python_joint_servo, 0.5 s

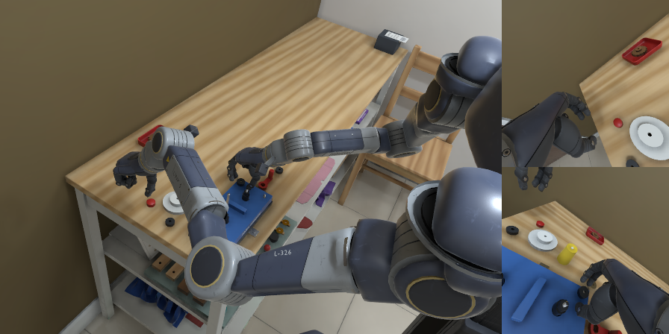R joints 70 37 -108 100 1 -63 61, 479 -195 52, 7 1 -100, 98 -20 7, 39, tips 13 21 124, 24 74 125, 5 76 125, -10 42 58, -21 40 54. L joints 4 56 -60 51 23 -58 40, 663 21 106, 0 0 -100, -100 9 0, 39, tips 15 -20 124, 24 -73 125, 6 -74 125, -10 -40 66, -22 -39 59. Torso joints 662. Base. Camera 212 556 820, 24 -71 -66, -89 -43 15
right.servo_j([1.220, 0.651, -1.880, 1.747, 0.016, -1.100, 1.073])
right.gripper.move(0.039)
right.move_thumb(0.013, 0.021, 0.124)
right.move_index(0.024, 0.074, 0.125)
right.move_middle(0.005, 0.076, 0.125)
right.move_ring(-0.010, 0.042, 0.058)
right.move_little(-0.021, 0.040, 0.054)
left.servo_j([0.070, 0.978, -1.039, 0.893, 0.401, -1.019, 0.692])
left.gripper.move(0.039)
left.move_thumb(0.015, -0.020, 0.124)
left.move_index(0.024, -0.073, 0.125)
left.move_middle(0.006, -0.074, 0.125)
left.move_ring(-0.010, -0.040, 0.066)
left.move_little(-0.022, -0.039, 0.059)
torso.move(0.662)
base.move(0.000, 0.000, 0.000)

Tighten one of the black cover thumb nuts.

right.servo_j([1.235, 0.667, -1.853, 1.809, 0.047, -1.166, 1.058])
right.gripper.move(0.047)
right.move_thumb(0.017, 0.015, 0.124)
right.move_index(0.024, 0.075, 0.125)
right.move_middle(0.006, 0.076, 0.125)
right.move_ring(-0.010, 0.039, 0.064)
right.move_little(-0.021, 0.040, 0.057)
left.servo_j([0.070, 0.978, -1.039, 0.895, 0.401, -1.019, 0.692])
left.gripper.move(0.038)
left.move_middle(0.006, -0.074, 0.126)
left.move_ring(-0.010, -0.040, 0.065)
left.move_little(-0.021, -0.039, 0.059)
